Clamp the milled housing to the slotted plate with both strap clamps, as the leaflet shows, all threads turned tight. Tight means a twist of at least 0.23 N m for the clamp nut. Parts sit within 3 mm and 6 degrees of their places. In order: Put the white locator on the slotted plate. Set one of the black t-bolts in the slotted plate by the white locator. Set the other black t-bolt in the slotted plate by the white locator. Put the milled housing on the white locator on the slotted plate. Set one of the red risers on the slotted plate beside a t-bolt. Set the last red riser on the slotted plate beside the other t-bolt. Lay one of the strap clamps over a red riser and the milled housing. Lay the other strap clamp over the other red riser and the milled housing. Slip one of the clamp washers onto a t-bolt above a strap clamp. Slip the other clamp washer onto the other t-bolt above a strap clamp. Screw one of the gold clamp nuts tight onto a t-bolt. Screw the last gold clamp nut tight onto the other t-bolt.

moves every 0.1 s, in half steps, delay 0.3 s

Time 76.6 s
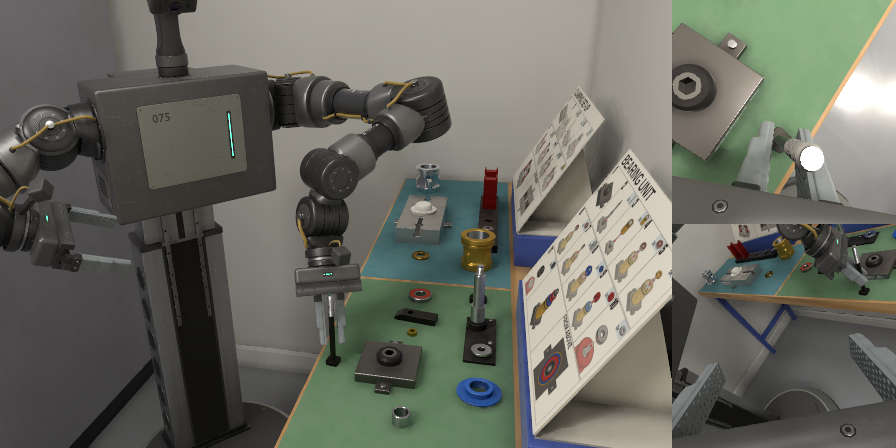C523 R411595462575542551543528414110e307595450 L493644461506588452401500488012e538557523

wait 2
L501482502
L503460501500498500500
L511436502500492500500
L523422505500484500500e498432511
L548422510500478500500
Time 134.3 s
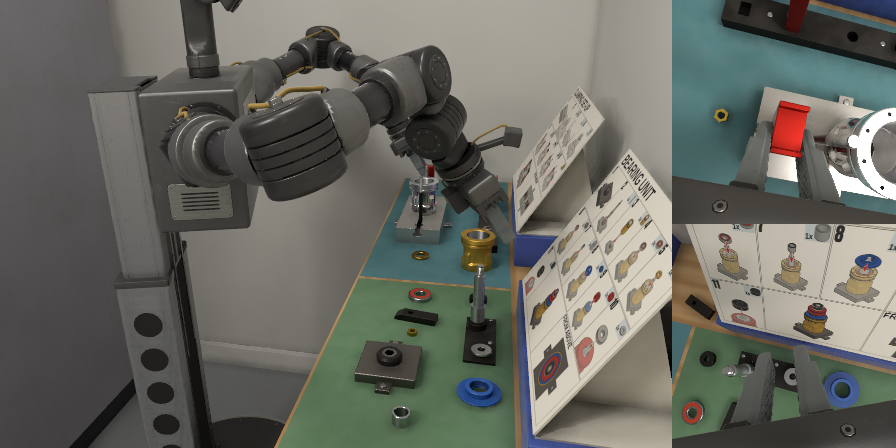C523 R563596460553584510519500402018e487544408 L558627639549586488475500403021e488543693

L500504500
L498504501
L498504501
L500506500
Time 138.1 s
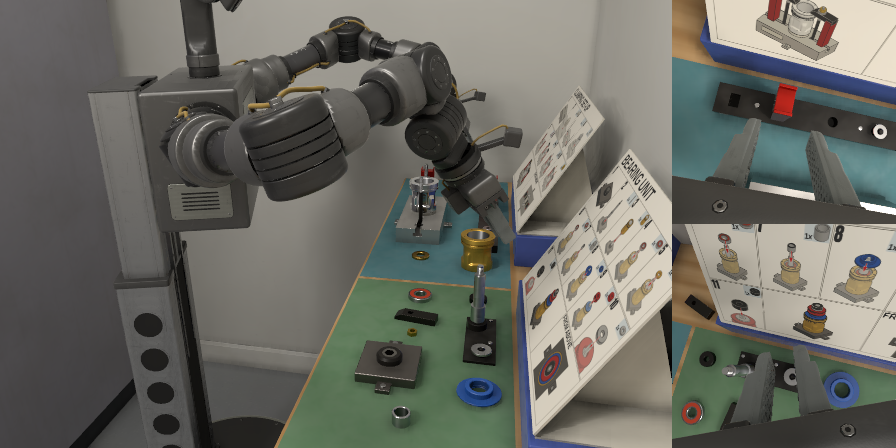C523 R563596460553584510519500402018e487544408 L592616633548587488475500403041e506537672

hold
hold
hold
L508520499
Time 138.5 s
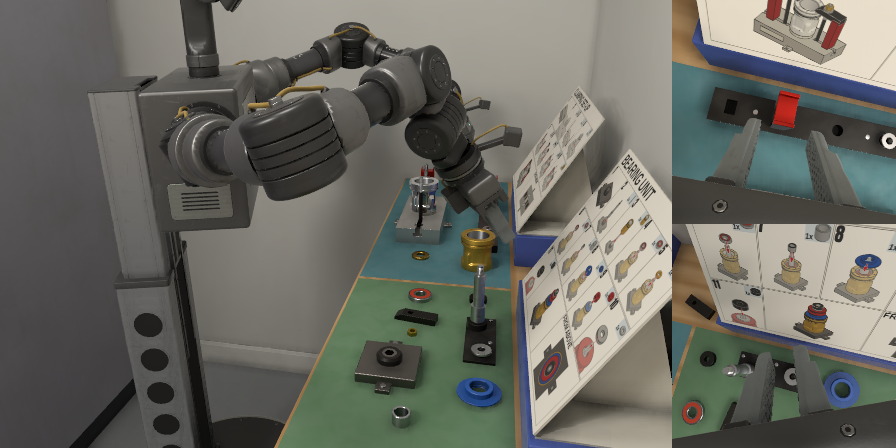C523 R563596460554584510519500402018e487544408 L594620633548587488476500403041e509541670

L514538497500502500497
L515544495
L515536495
L511532496
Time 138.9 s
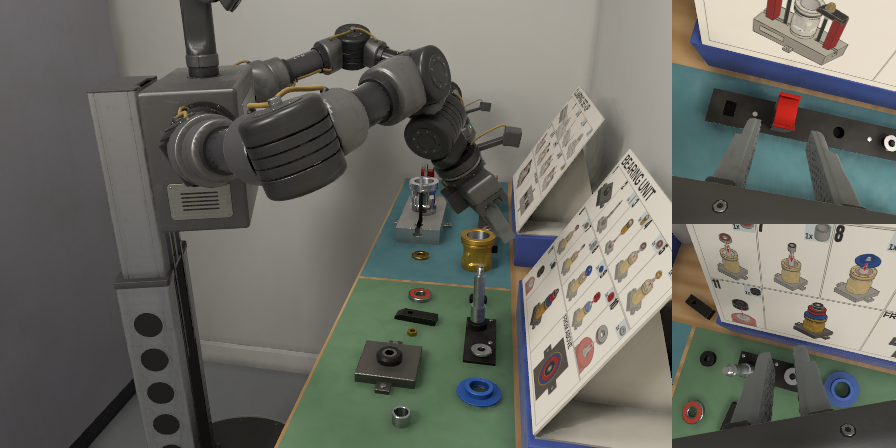C523 R563596460554584510519500402018e487544408 L595623632548587488475500403041e510542669

L512530498500500500496
L512528498
L509526497
L506516498
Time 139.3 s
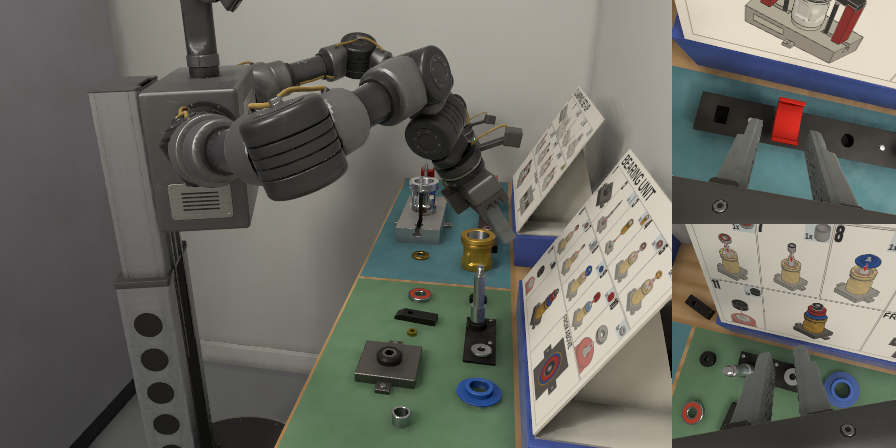C523 R563596460553584510519500402018e487544408 L598631631548587488475500403034e513547667

hold
L500500500
L498500501500500500497
L500500500
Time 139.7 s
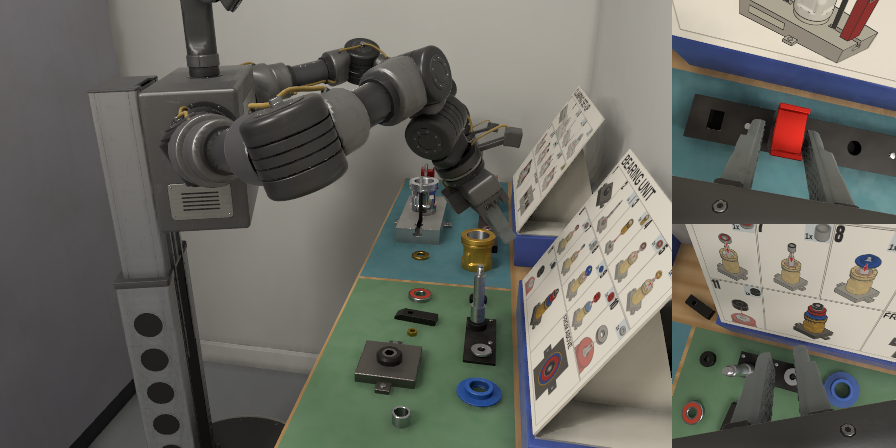C523 R563596460553584510519500402018e487544408 L600635631548587488475500403034e515551665

hold
L500500500500500500468
hold
hold
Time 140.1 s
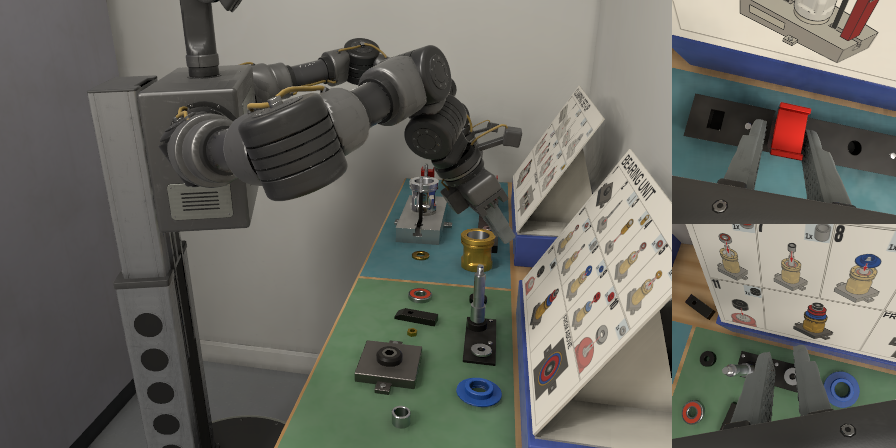C523 R563596460554584510519500402018e487544408 L600635631548587488475500403031e515551665

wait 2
L500482500
L500462500
L497434499
L495418498
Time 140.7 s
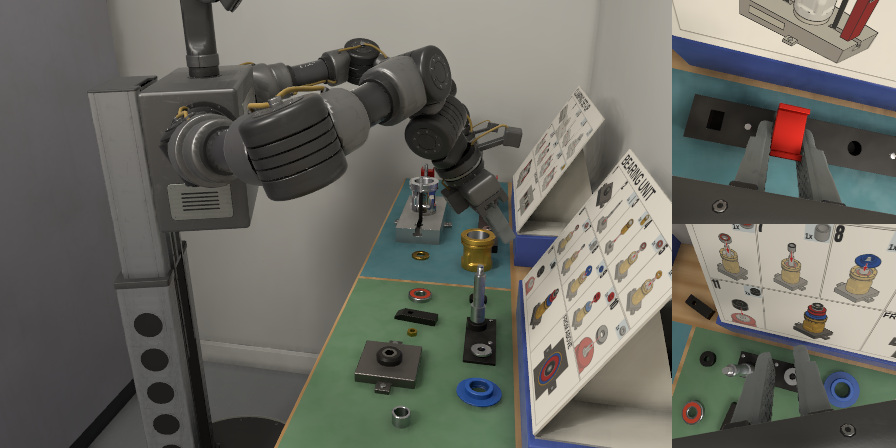C523 R563596460553584510519500402018e487544408 L600635631548587488475500403021e515551665

L494402496e485440499
L494394496e483434495
L491392493e479432495
L483396487
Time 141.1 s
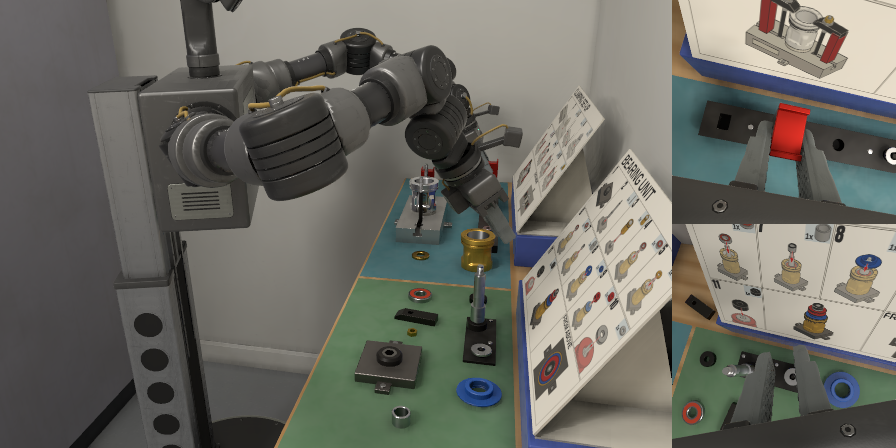C523 R563596460553584510519500402018e487544408 L600621631548587487475500403021e513544665

L466408476
L449420463
L431450450
L419476440
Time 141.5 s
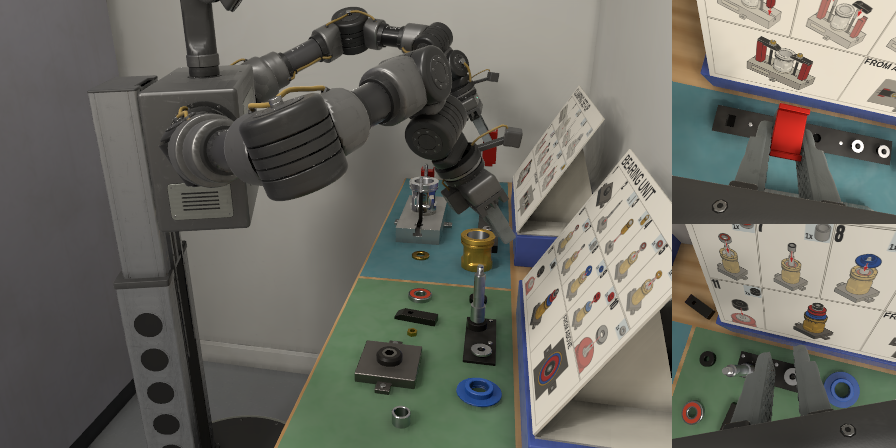C523 R563596460553584510519500402018e487544408 L597599629548587488475500403021e509531664

L412494438
L412498438e484476502
L411500436e487474494
L409500437e492474488
